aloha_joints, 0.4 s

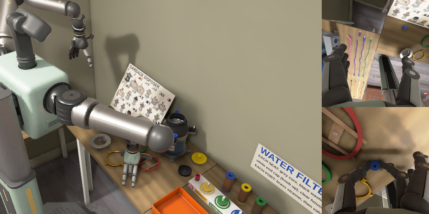R joints 86 72 -124 130 -60 -24 -72, 308 -328 20, 1 1 -100, -84 -55 -1, 19, tips 0 -20 144, 23 89 138, 0 17 146, -23 88 140. L joints 140 40 -126 114 -75 33 -114, 477 236 348, 0 0 -100, 0 -100 0, 126, tips 0 76 145, 23 -74 147, 0 -74 147, -23 -74 147. Torso joints 776. Base. Camera -437 -1033 1201, 64 48 -60, 64 -76 7
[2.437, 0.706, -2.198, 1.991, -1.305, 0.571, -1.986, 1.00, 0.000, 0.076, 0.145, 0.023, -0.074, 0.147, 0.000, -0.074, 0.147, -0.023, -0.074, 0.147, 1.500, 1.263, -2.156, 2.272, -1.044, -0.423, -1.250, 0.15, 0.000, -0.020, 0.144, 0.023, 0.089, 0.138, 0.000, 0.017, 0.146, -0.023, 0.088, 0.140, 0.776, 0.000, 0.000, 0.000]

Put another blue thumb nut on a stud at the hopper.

[2.438, 0.707, -2.199, 1.992, -1.305, 0.570, -1.986, 1.00, 0.000, 0.076, 0.145, 0.023, -0.074, 0.147, 0.000, -0.074, 0.147, -0.023, -0.074, 0.147, 1.588, 1.304, -2.098, 2.350, -1.177, -0.351, -1.176, 0.04, 0.000, -0.013, 0.142, 0.023, 0.080, 0.143, 0.000, 0.005, 0.143, -0.023, 0.078, 0.145, 0.776, 0.000, 0.000, 0.000]
